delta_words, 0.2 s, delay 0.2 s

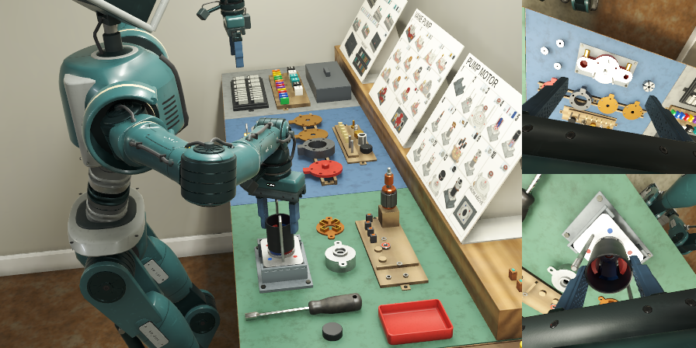R -18 735 1222, 0 100 0, -90 0 44, 57. L -109 543 1814, 0 100 0, -16 0 99, 110. Base. Camera 845, -3 45 89, 100 8 0

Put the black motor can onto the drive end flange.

R down 5 close 5 L right 0 B500500500
